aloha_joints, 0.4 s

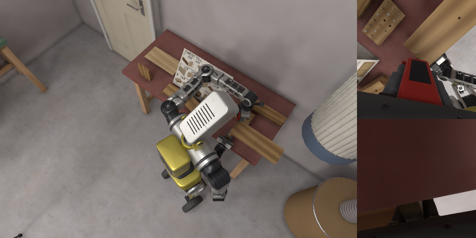R joints 0 12 -56 81 57 48 -48, 410 14 74, 92 31 25, -32 95 1, 18. L joints 99 16 -87 93 98 -96 38, 420 13 296, 1 1 -100, -64 -77 -1, 42. Torso joints 475. Base. Camera -224 -326 1580, 22 37 -90, 84 -54 -2
[1.729, 0.285, -1.515, 1.624, 1.718, -1.667, 0.660, 0.38, 0.007, 0.206, -0.984, 1.413, 0.995, 0.842, -0.831, 0.16, 0.475, 0.000, 0.000, 0.000]

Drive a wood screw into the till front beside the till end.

[1.700, 0.288, -1.532, 1.628, 1.700, -1.643, 0.636, 0.29, 0.007, 0.212, -0.983, 1.424, 0.991, 0.829, -0.852, 0.00, 0.474, 0.000, 0.000, 0.000]
